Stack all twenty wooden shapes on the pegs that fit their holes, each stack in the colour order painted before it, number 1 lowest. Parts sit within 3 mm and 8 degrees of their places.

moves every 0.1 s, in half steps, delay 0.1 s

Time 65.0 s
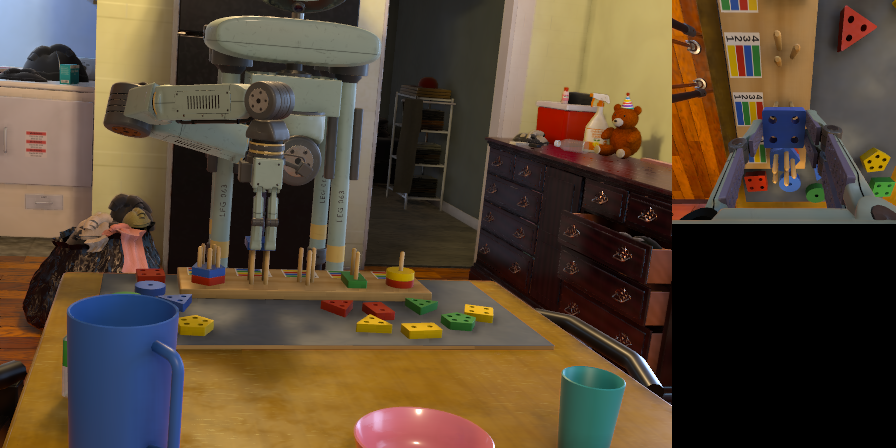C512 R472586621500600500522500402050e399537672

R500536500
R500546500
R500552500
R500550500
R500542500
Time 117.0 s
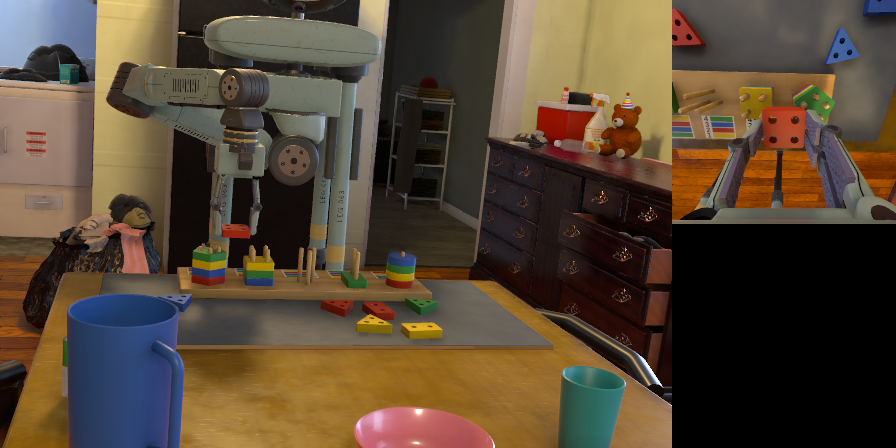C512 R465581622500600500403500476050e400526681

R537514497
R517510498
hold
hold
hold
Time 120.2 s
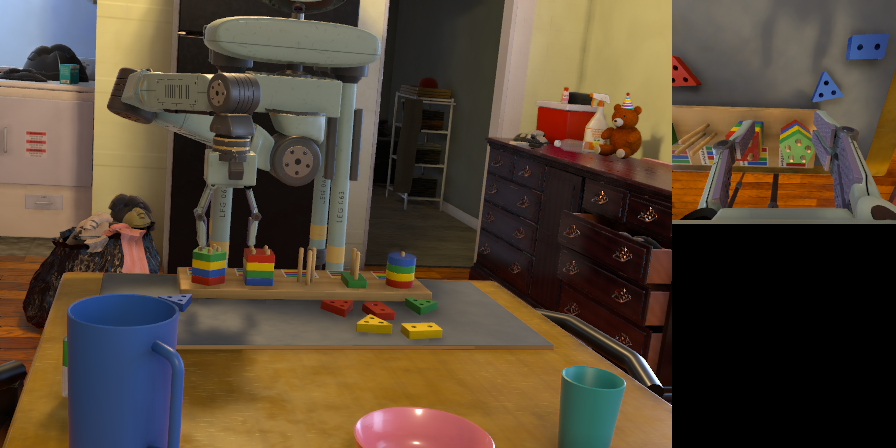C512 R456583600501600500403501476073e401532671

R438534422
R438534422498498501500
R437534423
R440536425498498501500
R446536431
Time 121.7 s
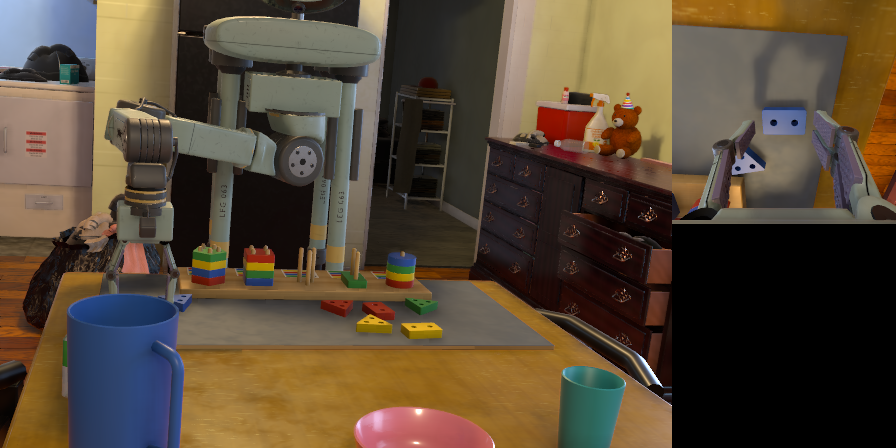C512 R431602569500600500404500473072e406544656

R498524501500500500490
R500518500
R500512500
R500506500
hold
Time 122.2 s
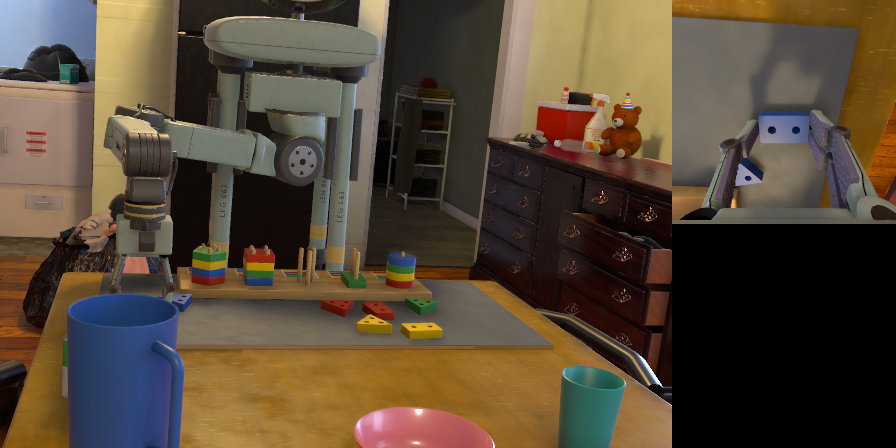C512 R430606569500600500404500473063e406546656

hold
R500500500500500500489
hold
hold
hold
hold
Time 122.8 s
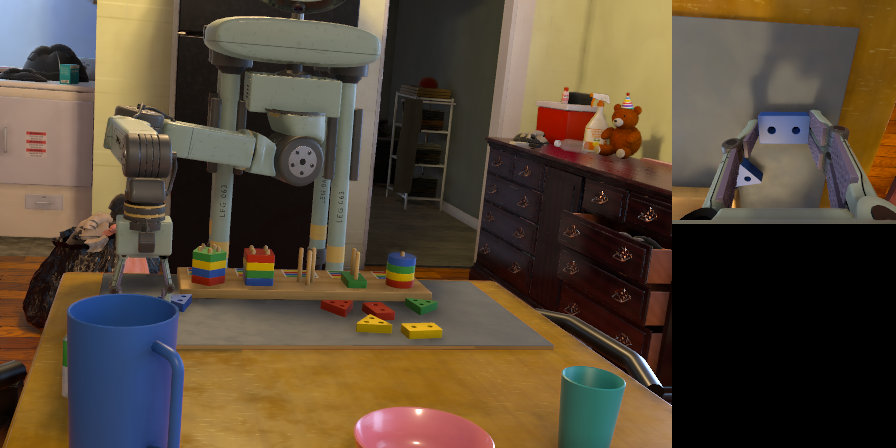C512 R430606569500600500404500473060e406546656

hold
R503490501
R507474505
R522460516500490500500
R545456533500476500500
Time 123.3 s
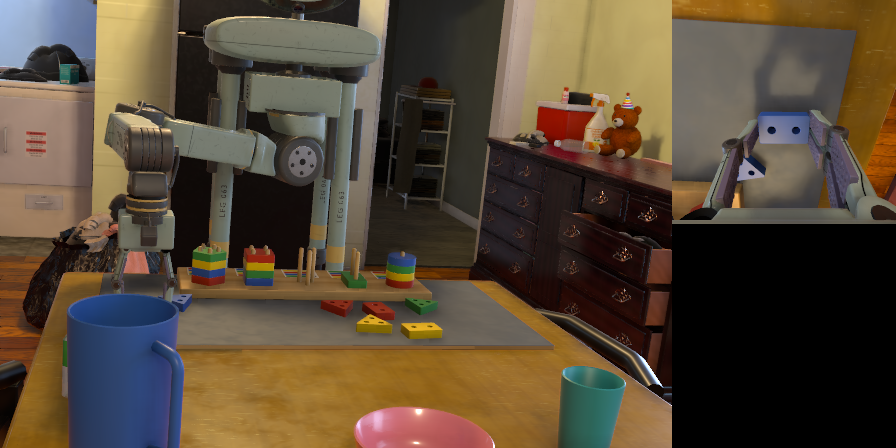C512 R433601570500600500404500471060e406543657

R563456546500466500500
R573458552500462500500
R576460555502462499500
R579462556502462499500
R580462557502460499500
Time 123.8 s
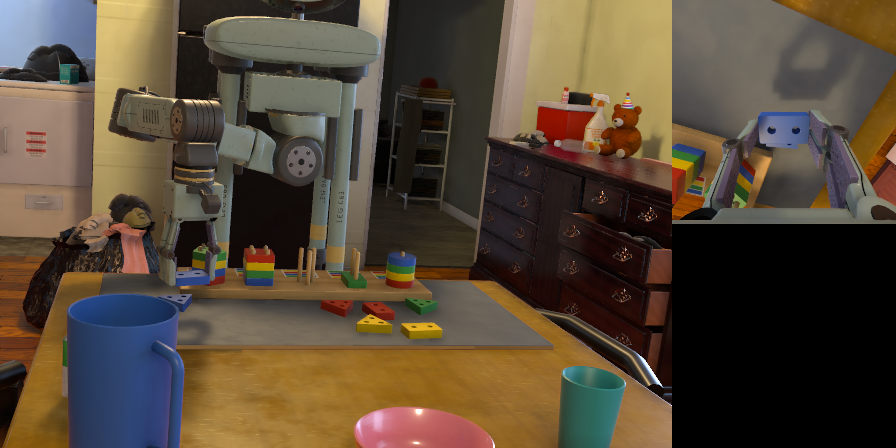C512 R451590583500600499419499441060e405537661

R580462557502460499500
R580464557502460499500
R579470556502462499500
R580474557502462499500
R584476560502460499500
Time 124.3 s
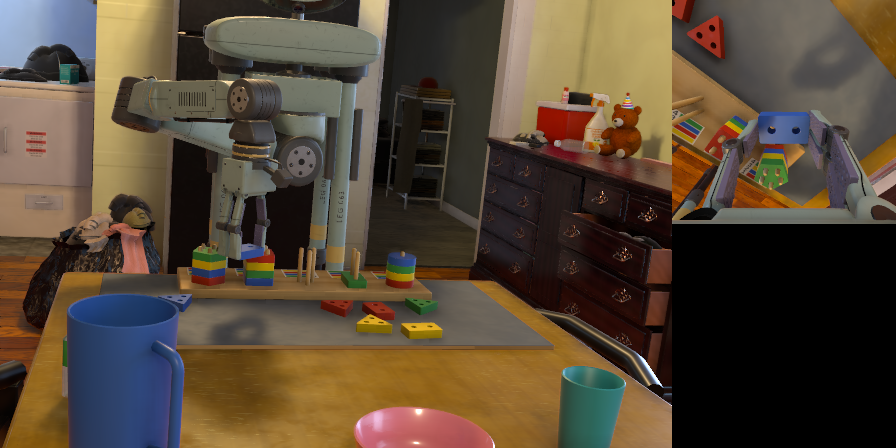C512 R472582599500600499445499417060e407532660

R584482560502462499500
R583490558502462499500
R584494560502462499500
R584498560502462499500
R584502560502462499500
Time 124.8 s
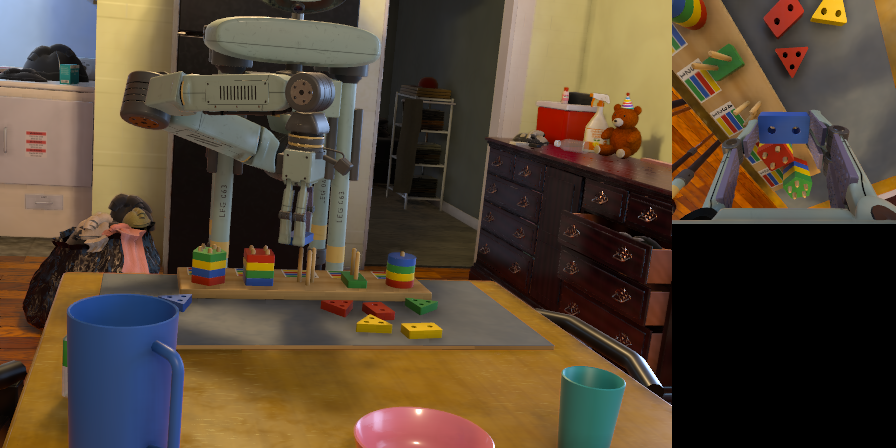C512 R494579615499600500477500403060e413530653

R584504560499462498500
R581504559499462498500
R574508554502462499500
R562514544502464499500
R540520529502468499500
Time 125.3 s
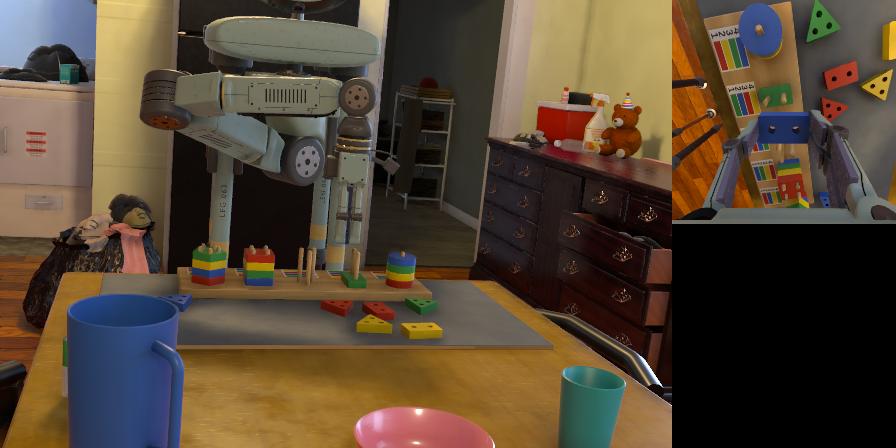C512 R514581629500600500512500401060e425528641

R518516513502478499500
R507510505
hold
hold
hold
R499504498
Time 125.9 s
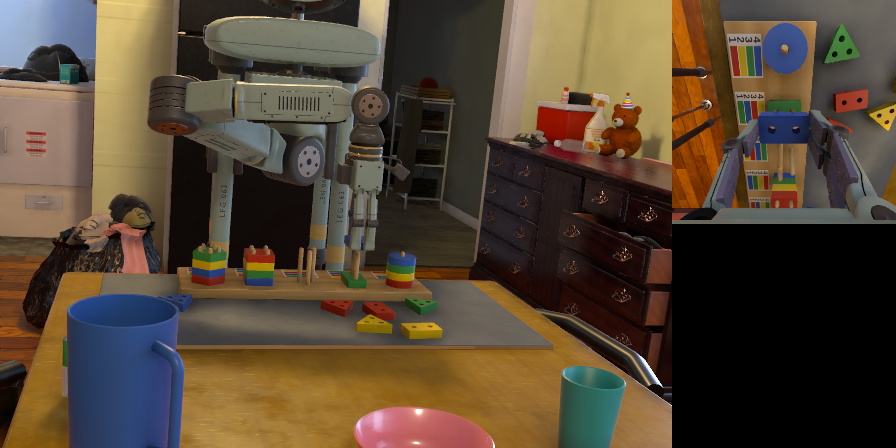C512 R517583631500600500522500402060e427530639

R499508498
R500512500
R500516500
R500522500
R500528500
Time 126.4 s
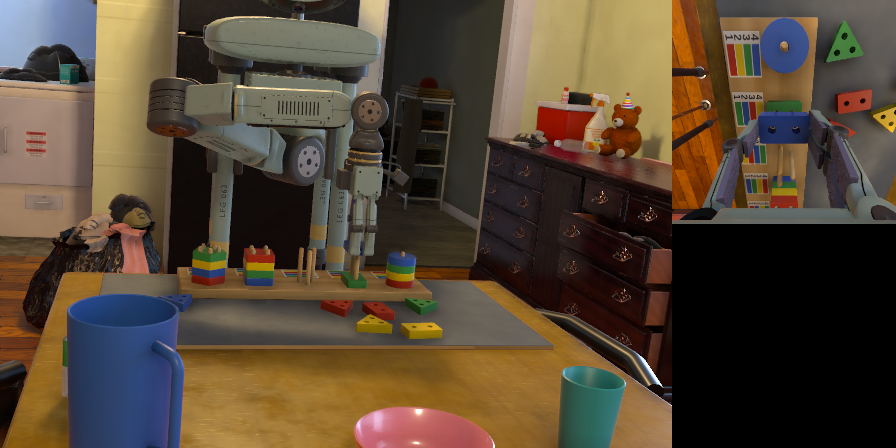C512 R517586631500600500522500402060e427531638

R500536500
R500540500
R500536500e496524493
R500528500
R500522500
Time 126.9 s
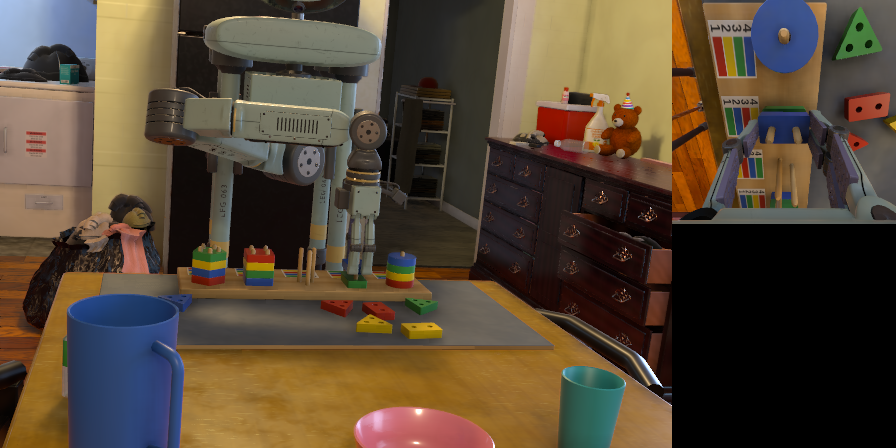C512 R517596631500600501521501402060e426537637

R500514500
R500506500
hold
hold
R500502500500500500510
hold
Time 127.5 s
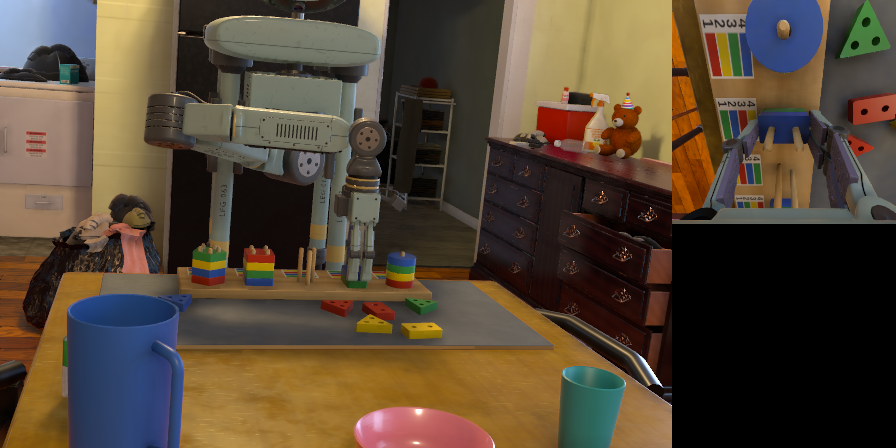C512 R517598631500600500521500402060e426538636

hold
hold
R500488500
R500468500
R500446500500498500500
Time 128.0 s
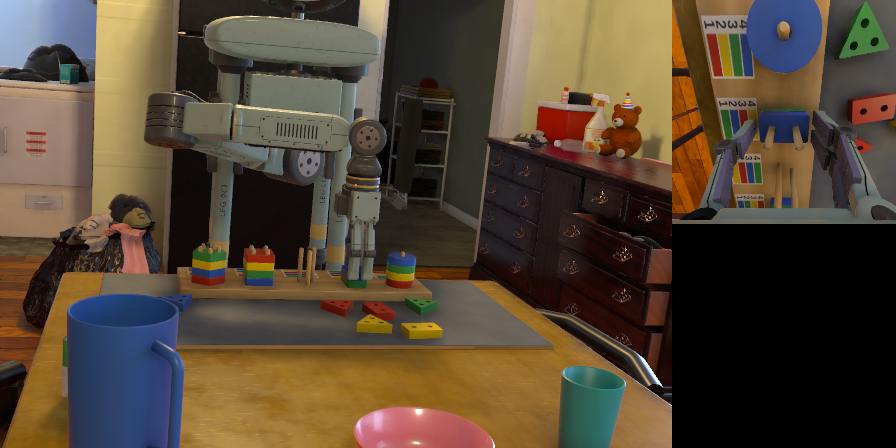C512 R517595631500600500522500402070e426536637

R499426498500494500500
R508424480500492500503
R517440450500492500500
R527470427500492500500
R531496413500492500500
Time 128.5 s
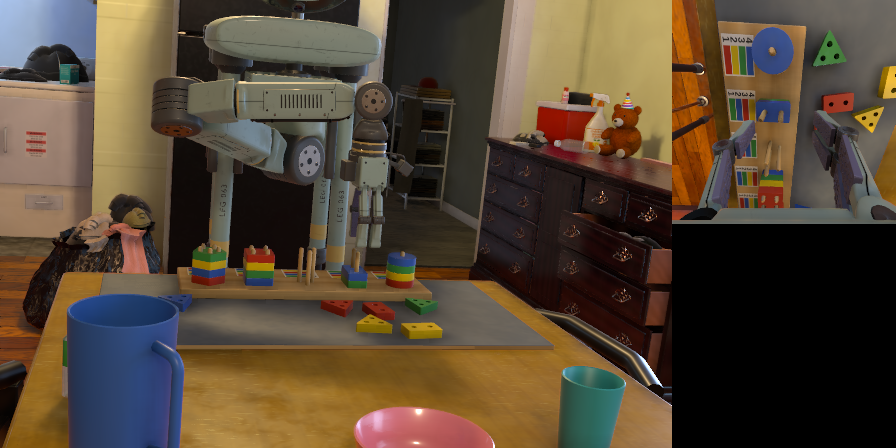C512 R520580622500600500528500404073e431531635

R529524414500492500500
R528548420498490501500
R523566436498490501500
R519574450497492499500
R513570464497492499500
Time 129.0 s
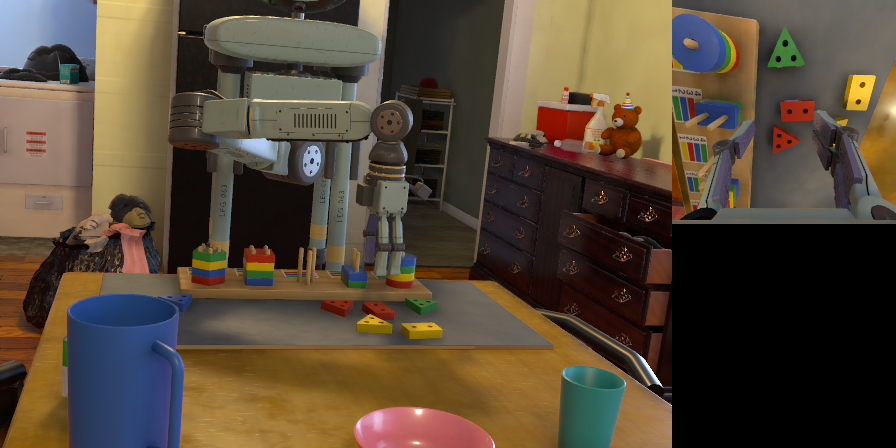C512 R526592603500600501535501406073e440538628

R508554477497494499500
R505534488497494499500
R503516496
R500504500500500500500
hold
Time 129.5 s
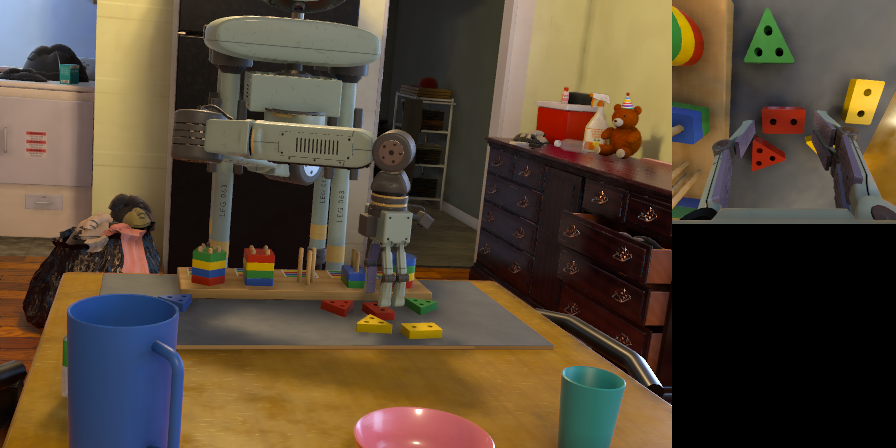C512 R527600600500600500539500408073e441542626

hold
R500510500
R500522500
R500528500
R500524500500500500490
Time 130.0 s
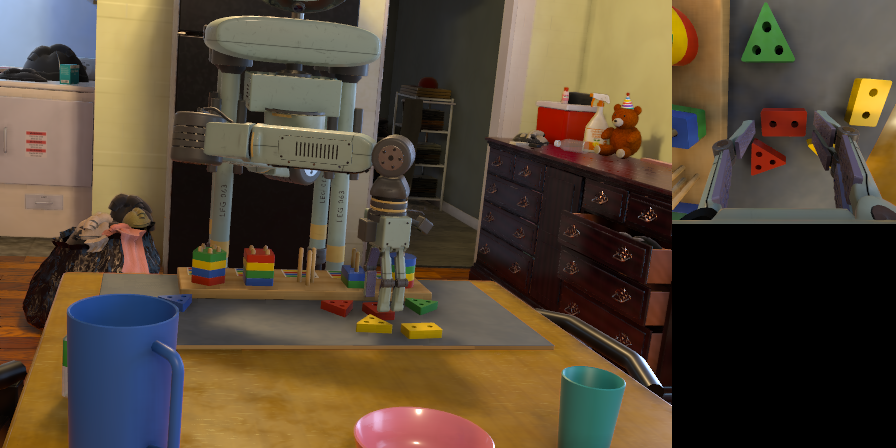C512 R527603600500600500538500408073e441544626

R500518500
R500512500
hold
hold
R500498500500500500488
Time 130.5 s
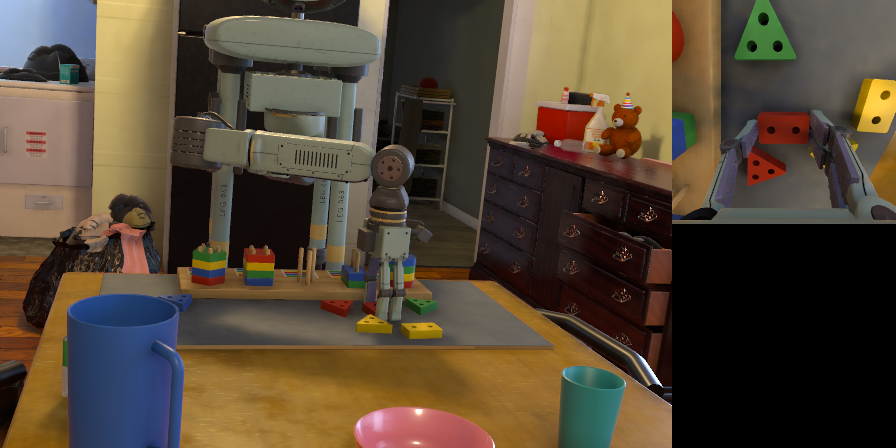C512 R527606600500600500538500408063e441545626

hold
R500500500
hold
R498498501
R499482503
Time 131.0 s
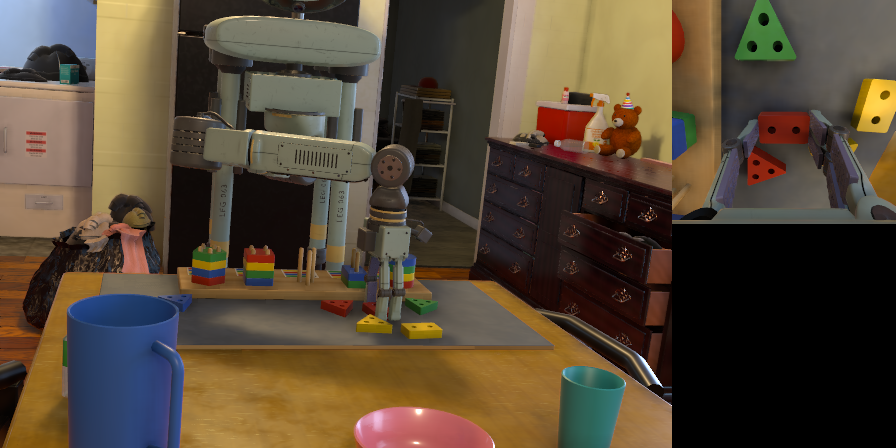C512 R527606600500600500538500408060e441545626

R497460508500502500500
R493440522500504500500
R487426536500508500500
R482418548500510500500
R481418558500510500500
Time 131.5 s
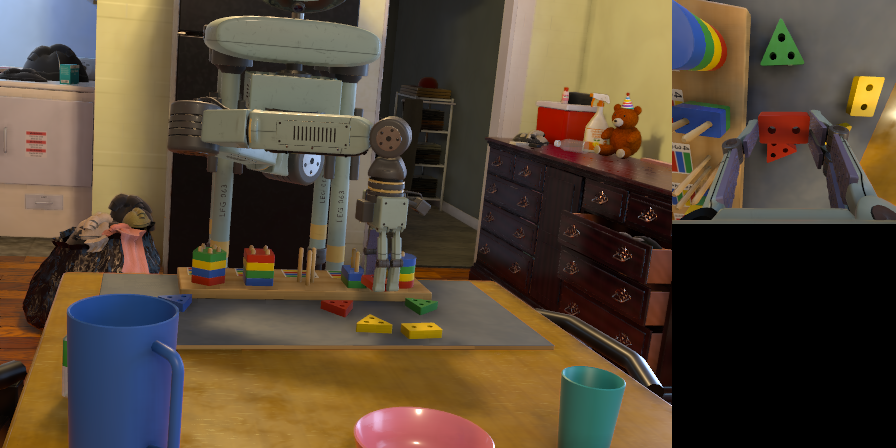C512 R525590607500600499534499406060e437537630

R476432569501510502500
R473452578503510501500
R470478581503510501500
R471502578503510501500
R481518558503508501500
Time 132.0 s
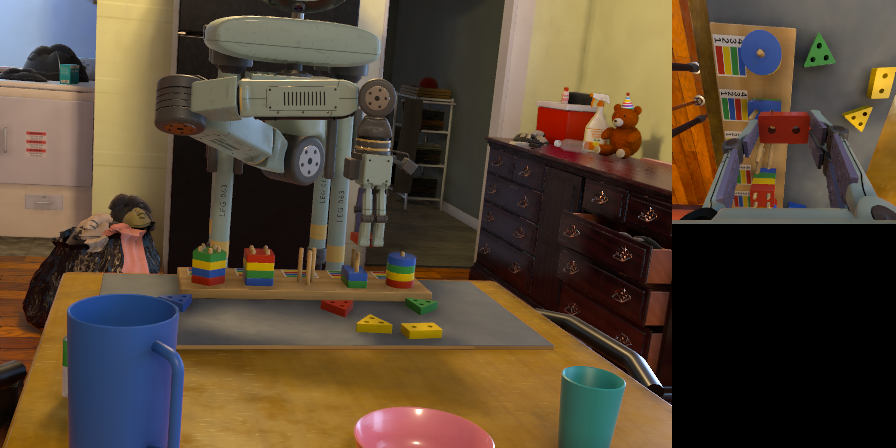C512 R518580626500600499525499403060e429529637

R488524533502508499500
R497518515
hold
R500500500
hold
hold
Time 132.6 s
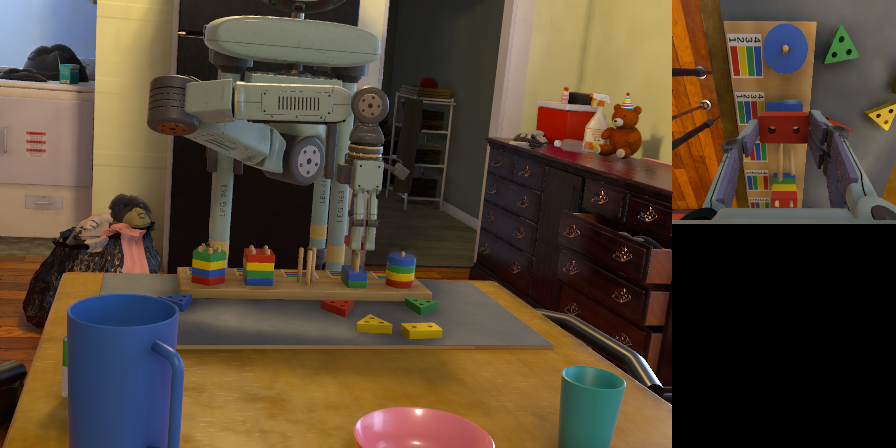C512 R517583631500600500522500402060e427530639

R500504500
R500508500
R499512498
R499516498
R500524500
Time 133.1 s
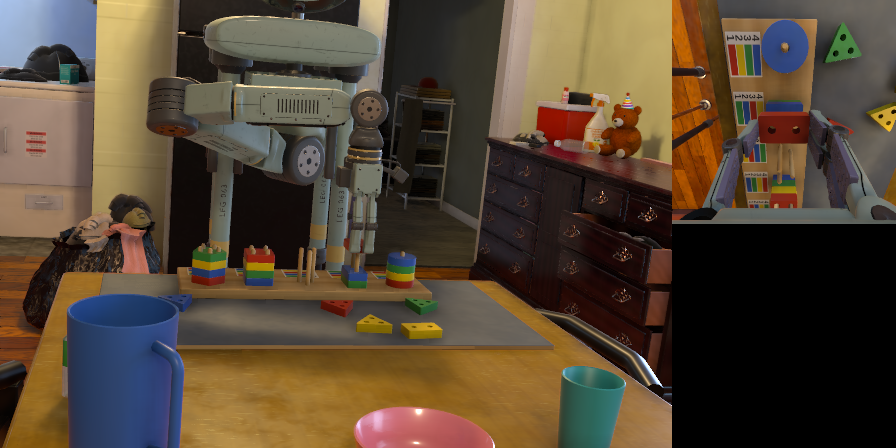C512 R516586631500600500522500402060e427532638

R501530502
R500532500
R500532500
R500524500
R500516500
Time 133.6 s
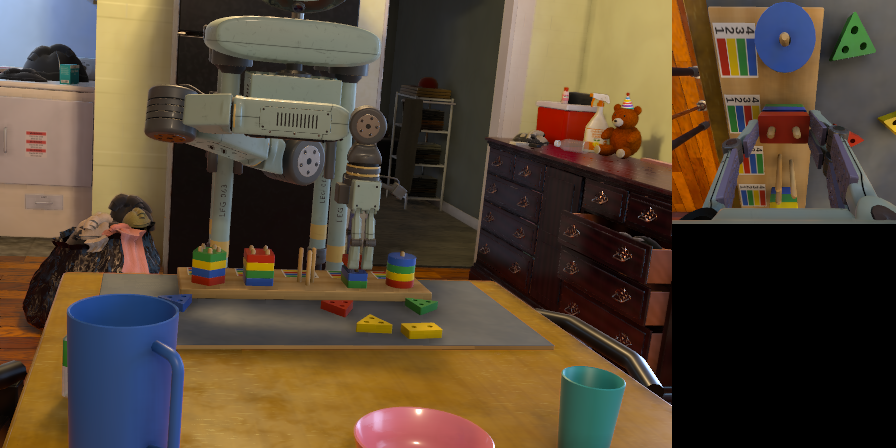C512 R517593631500600500522500402060e426535637

hold
R500502500
hold
hold
R500502500500500500510
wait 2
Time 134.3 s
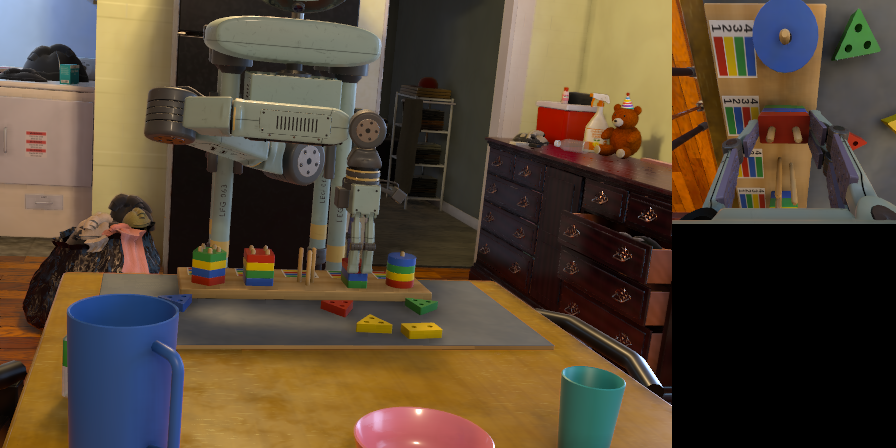C512 R517594631500600500522500402063e426535637

hold
R500486500
R500464500
R501440493
R502426483500504500500
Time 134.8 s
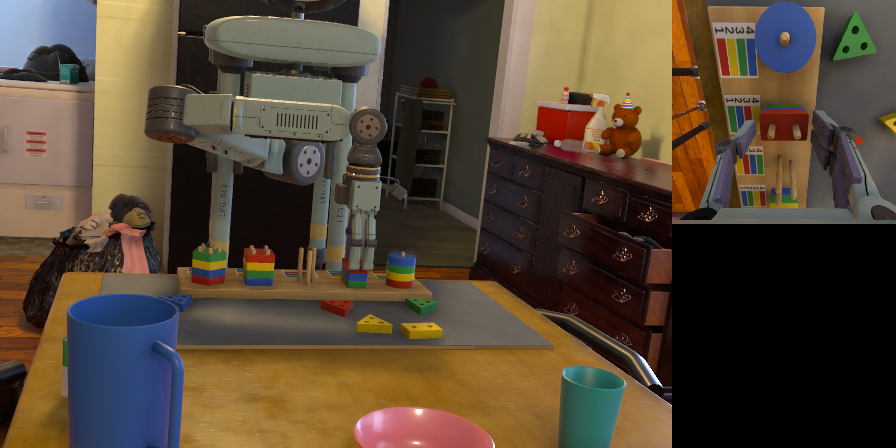C512 R517590631500600500522500402070e427532638

R507440458500506500497
R514474423500506500500
R515512399501504502500
R516532390500504500500
R517544394498506501500
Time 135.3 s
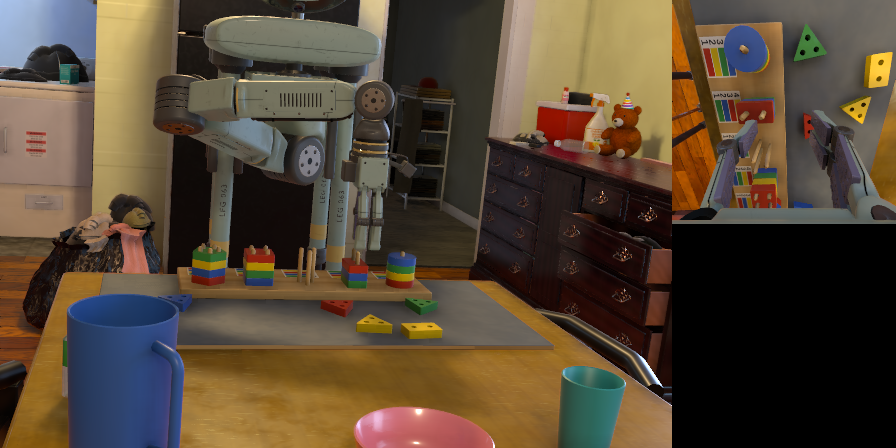C512 R519582613500600501518501402067e433532634

R516550397498506501500
R515554399497506499500
R514554407497506499500
R512548428
R509540452497504499500
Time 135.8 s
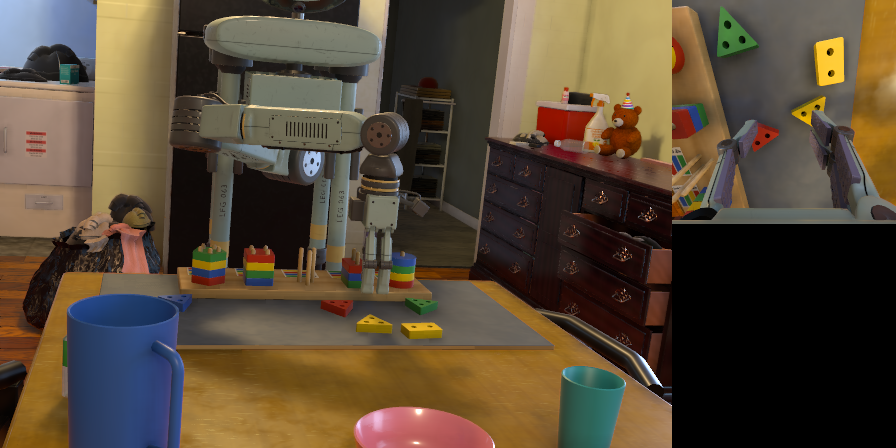C512 R523595587500600501512501401067e443539626

R504528473
R501514488
R501504497
hold
hold
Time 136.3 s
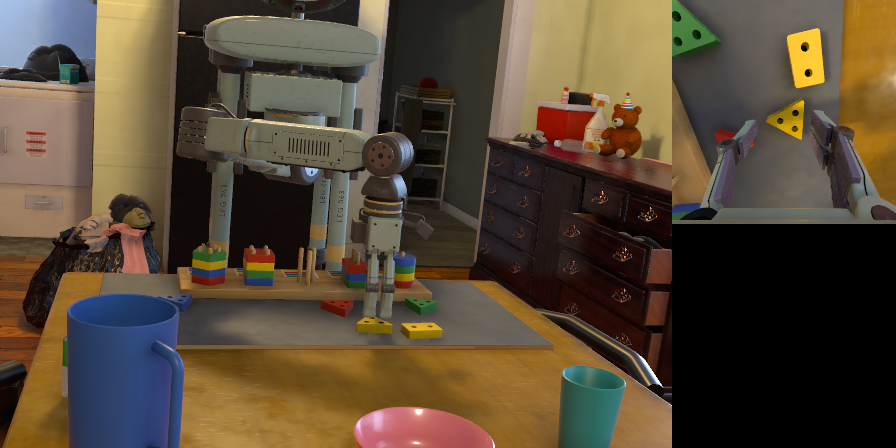C512 R524599583500600500511500401067e444541625

hold
R500512500
R500522500500502500500
R500528500
R500524500500500500490
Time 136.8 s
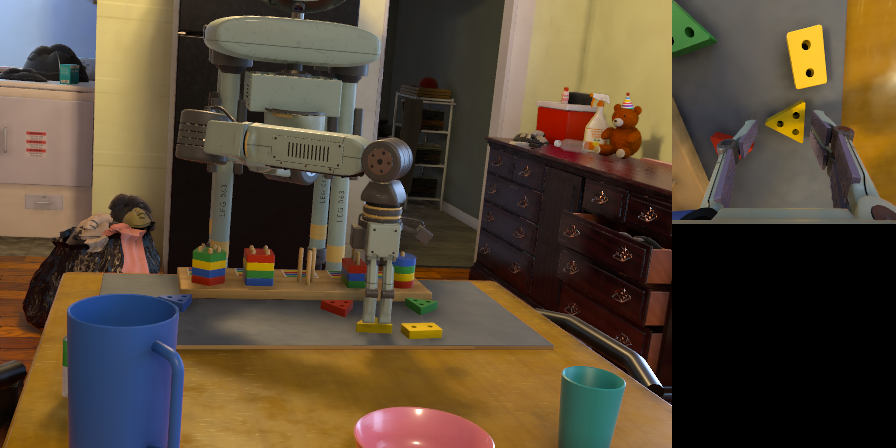C512 R524603582500600500510500400067e444543625

R500518500
R501512502
hold
hold
R499500498500500500489
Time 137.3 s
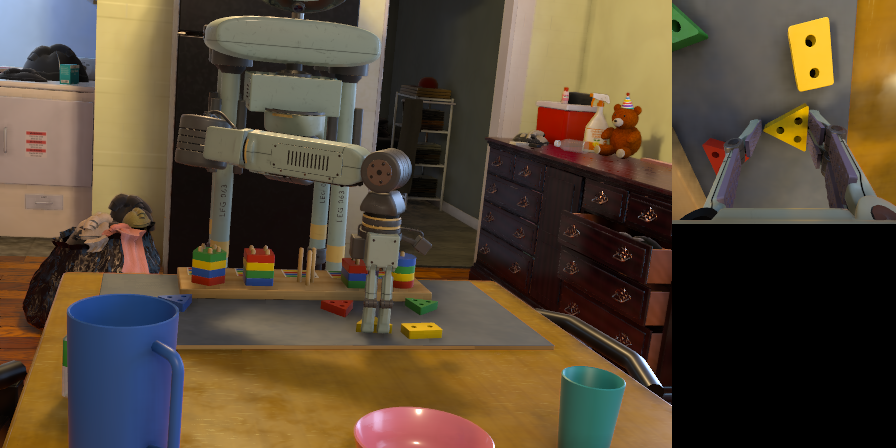C512 R524606583500600500510500401057e444544625

hold
R500500500
hold
R501498502
R500486500
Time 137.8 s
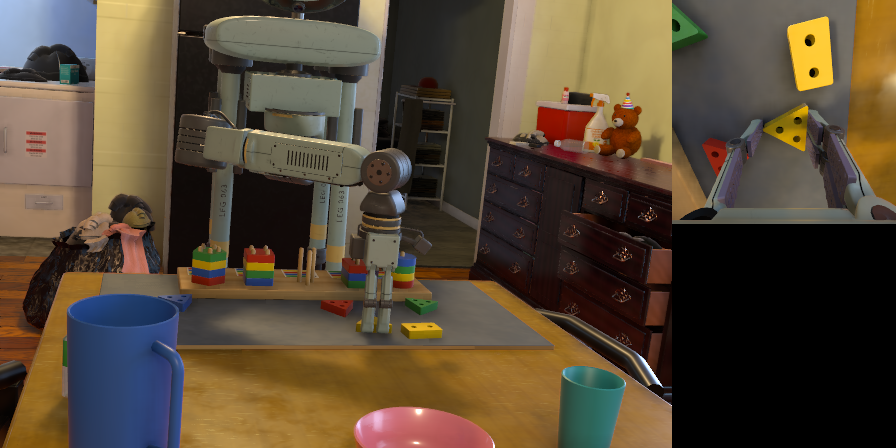C512 R524606583500600500510500401054e444544625

R497472504500498500500
R488462515500486500500
R477456530500472500500e473490514
R470454538500464500500e466486520
R467456545501462502500e463484524
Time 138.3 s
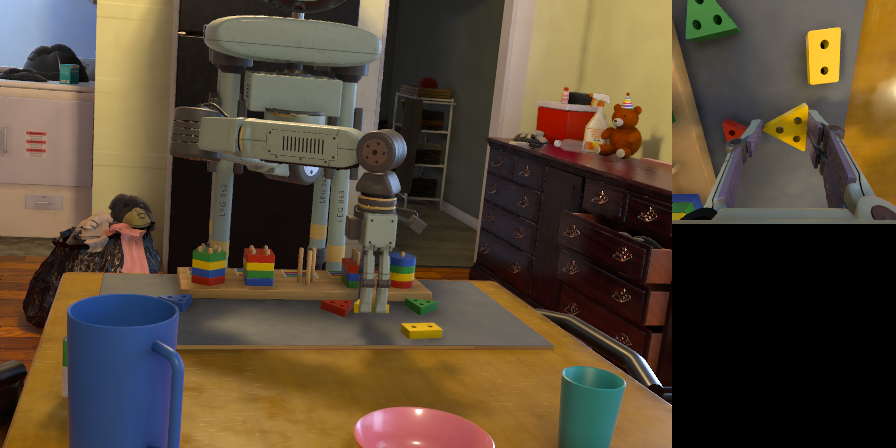C512 R520596588501600499527499404054e438541628

R466458547501464502500
R466460547503464501500
R464462548503464501500
R464464551503464501500
R462468552500464500500
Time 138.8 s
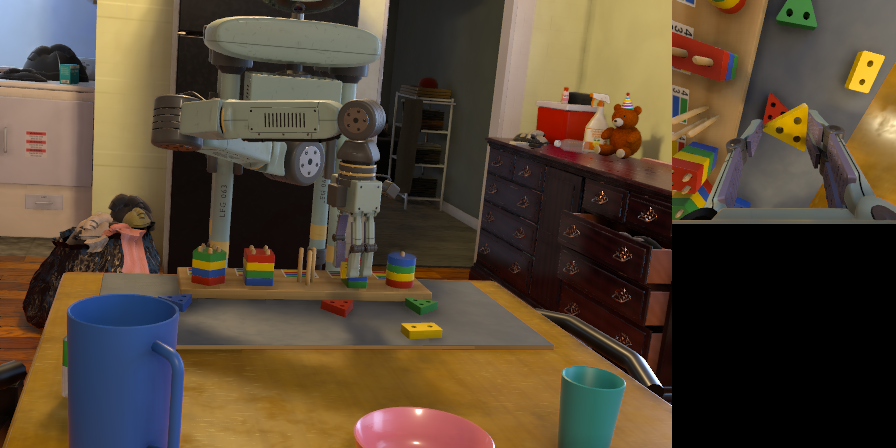C512 R511586601500600500557500418054e428537636

R463472554500464500500
R459478555503464501500e458496536
R459482555503464501500e457476547
R457490556501464502500e456480550
R460496557501464502500
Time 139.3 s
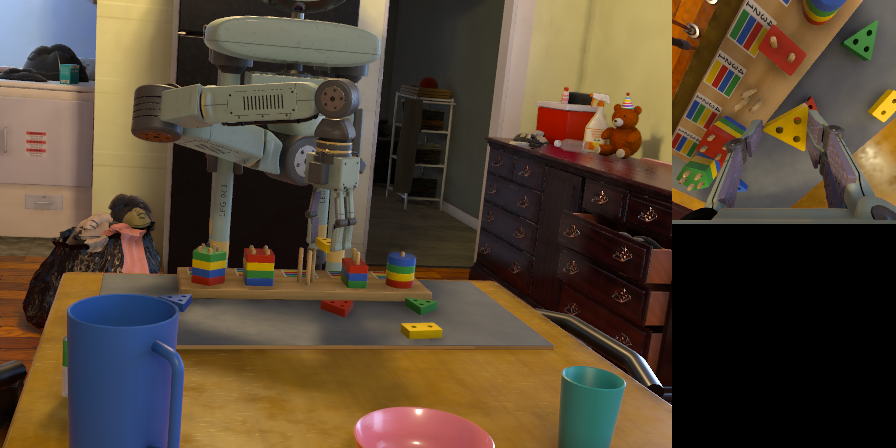C512 R500580616500600499581500442054e416534647

R463504554502464499500e461512541
R464508548502464499500e463494549
R473512535503468501500e474494536
R486514521501474502500e486506516
R495512507500486500500
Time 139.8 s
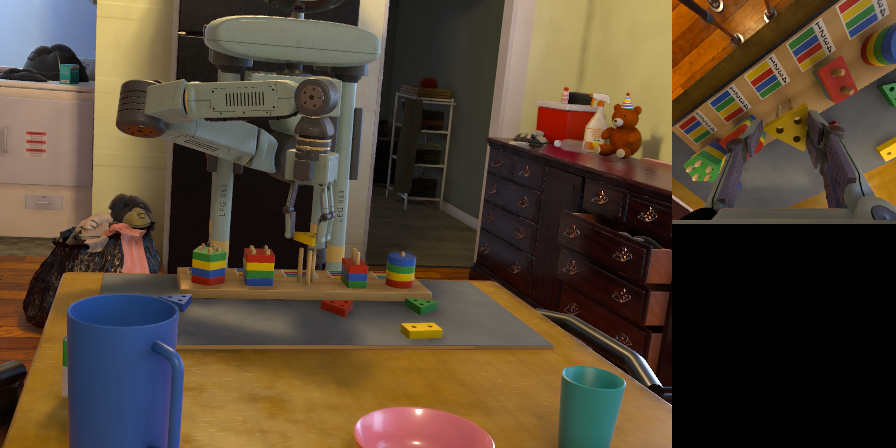C512 R492582626500600500595500468054e408535656

R498504501500496500500
hold
hold
R502504499500498500500
R502508499
R500512500
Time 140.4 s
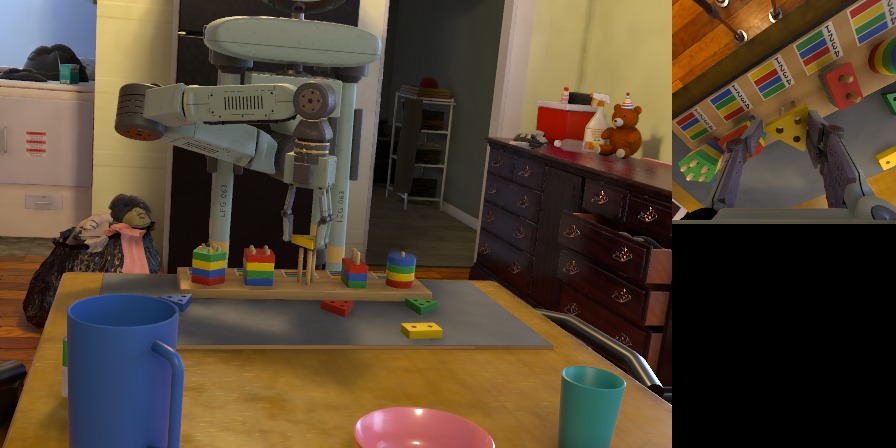C512 R492583626500600500596500471054e408537656

R500518500
R500526500
R500536500
R500546500
R500552500
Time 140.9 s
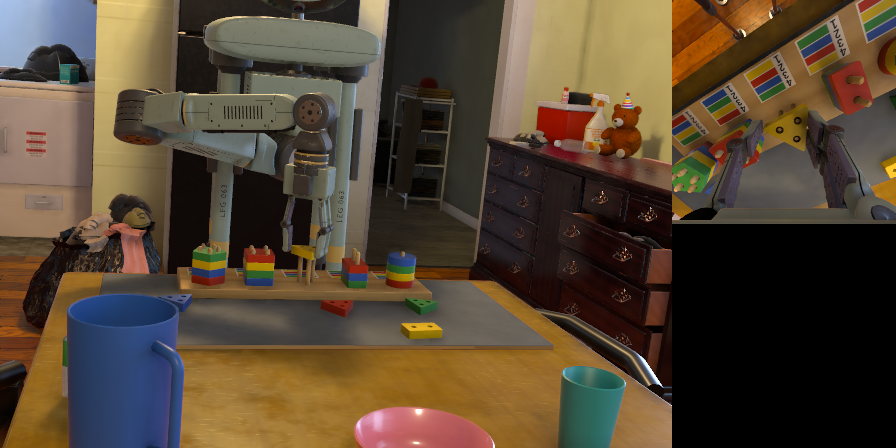C512 R492591626500600500596500471054e407541656

R500548500
R500542500
R500526500
R500516500
hold
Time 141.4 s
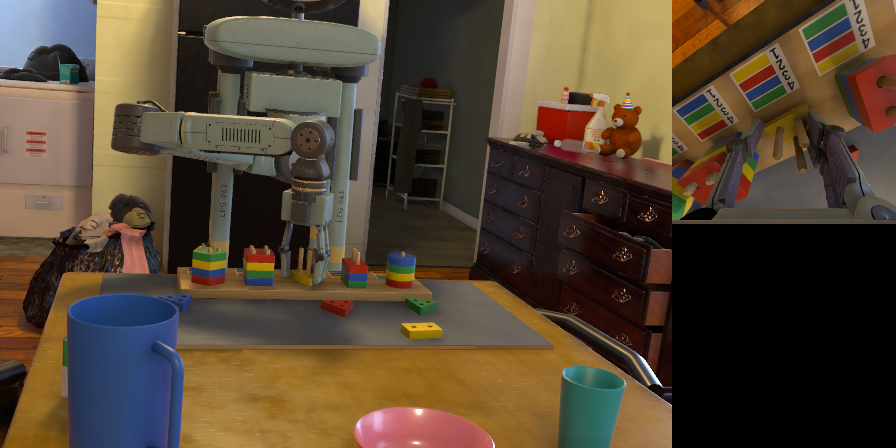C512 R492601626500600500596500471054e407545655

hold
R500502500500500500510
R500502500500500500509
hold
hold
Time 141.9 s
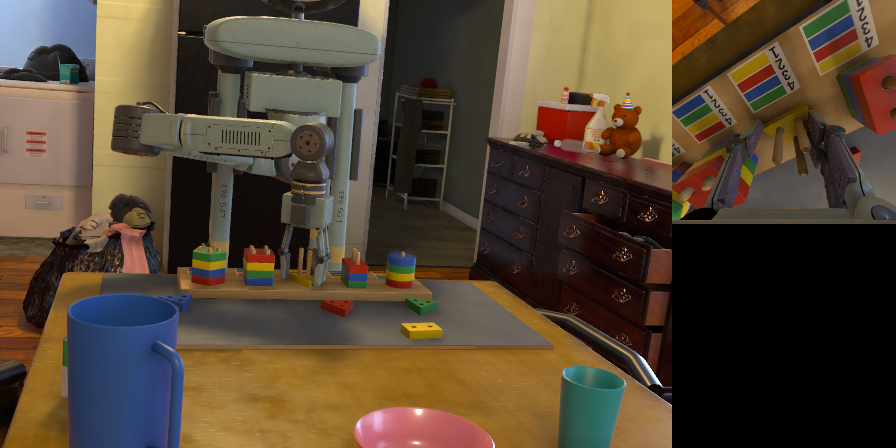C512 R492602626500600500596500471061e407545655

R500494500
R500474500
R500452500
R499424498500498500500
R503410494500496500504
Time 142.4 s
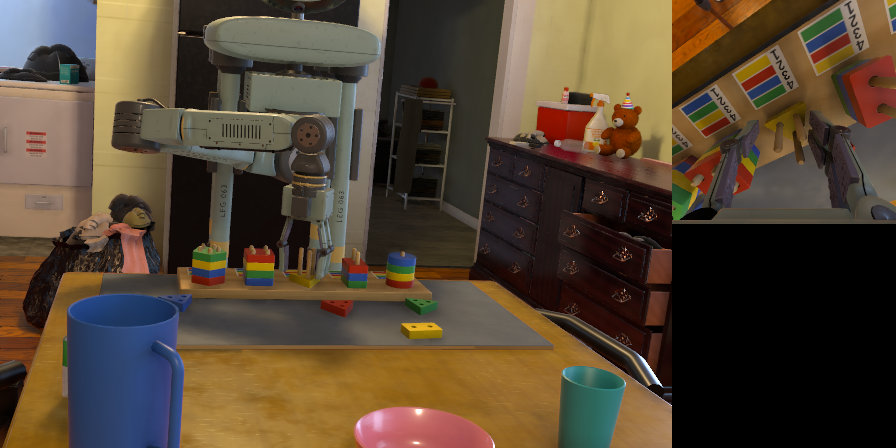C512 R492595626500600500596500471063e407541656

R523422466
R542454437502496499500
R548506425
R548550425500496500500
R543572432498496501500
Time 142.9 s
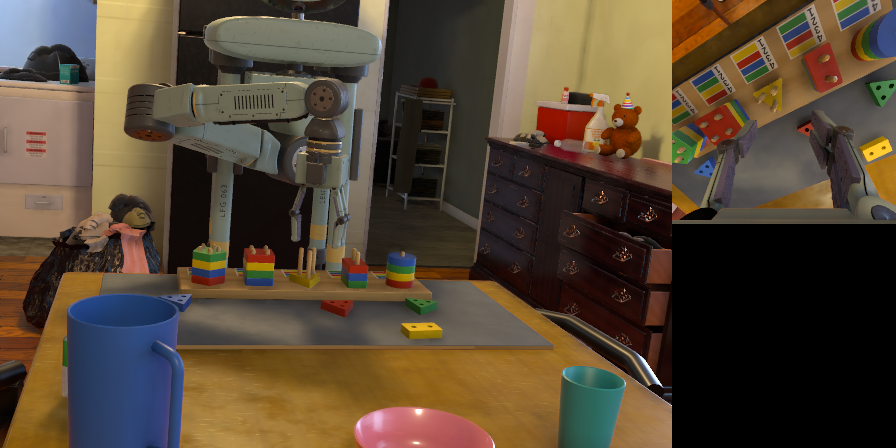C512 R500584614500600501597500474067e418537644

R541572440498496501500
R528558458
R516544474497498499500
R507526487
R503510496
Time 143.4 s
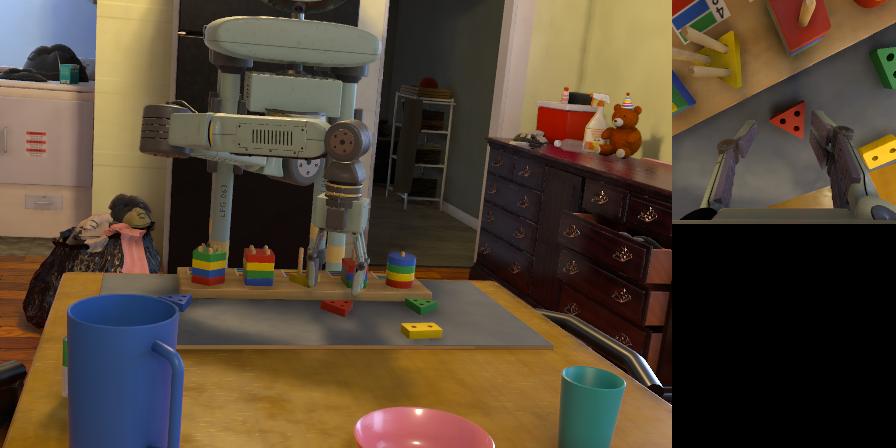C512 R508598602500600501597501477067e425543637

hold
hold
R500512500
R500522500500502500500
R500526500
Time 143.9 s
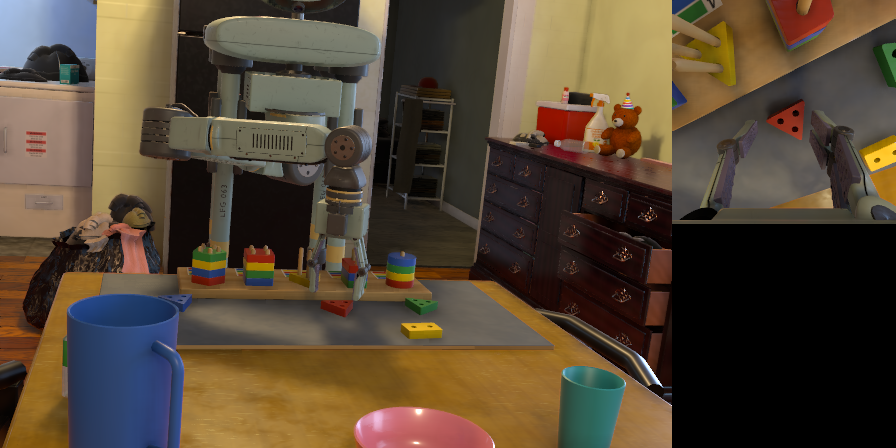C512 R508601602500600500597500477067e425545636

R500524500500500500490
R500518500
R500512500
R500506500
hold
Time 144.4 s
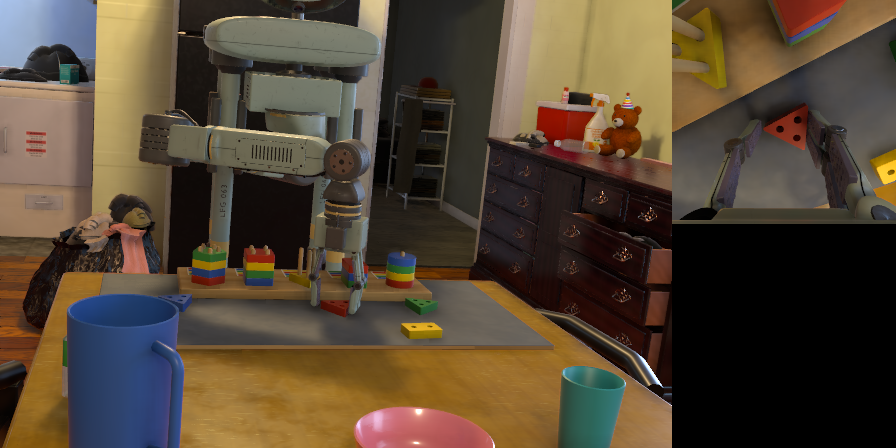C512 R508606602500600500597500476057e424546636

hold
R500500500500500500489
hold
hold
hold
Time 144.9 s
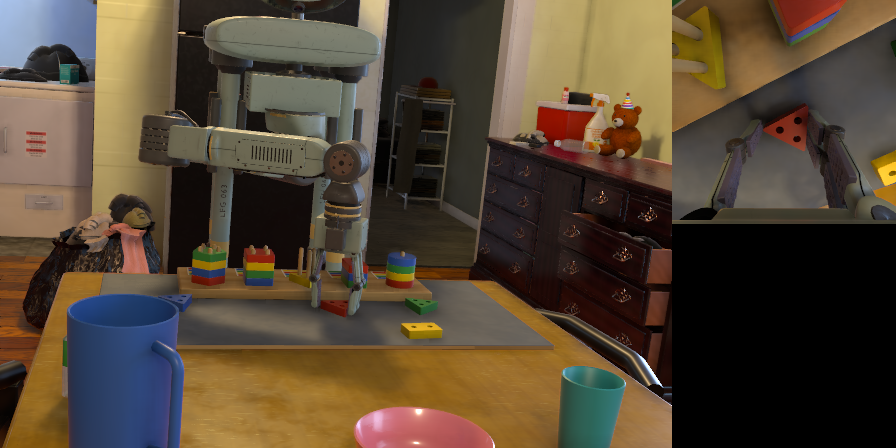C512 R508606602500600500597500476054e424547636

hold
hold
R500496500
R499482503
R497466506
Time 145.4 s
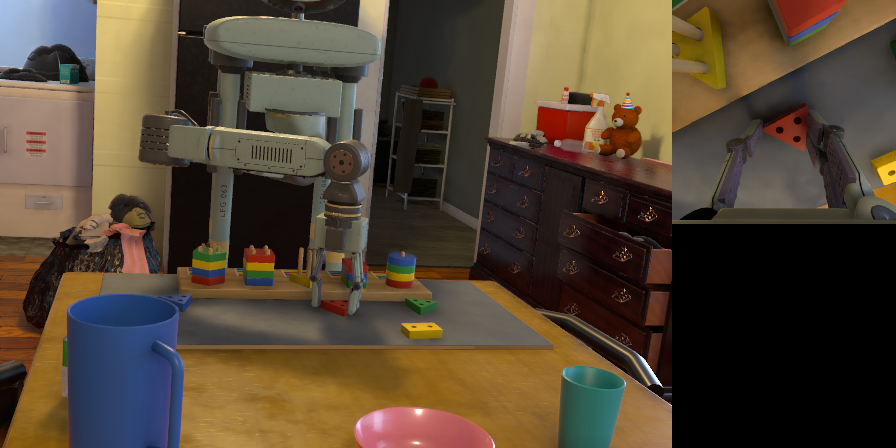C512 R508604602500600500597500476054e424546636

R489448517500502500500
R481434528500504500500
R475426538
R470428545502504499500
R464436555503504501500
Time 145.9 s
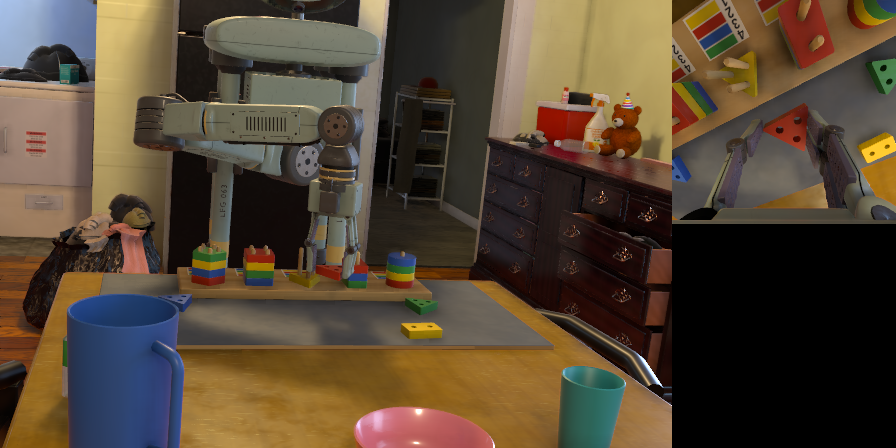C512 R503588610501600499597499474054e419538643

R460448562501504502500
R459470564501504502500
R458492563503504501490
R470510545
R483518527502502499500
